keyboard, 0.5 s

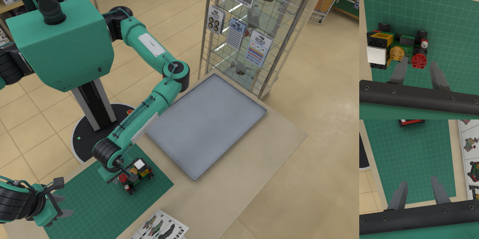R -353 750 163, 20 97 17, 68 -1 -74, 46. L -213 851 296, 0 100 0, -74 0 -68, 44. Base. Camera 963, 1 84 55, 100 -1 0

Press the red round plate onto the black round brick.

L> a1 r83 w35
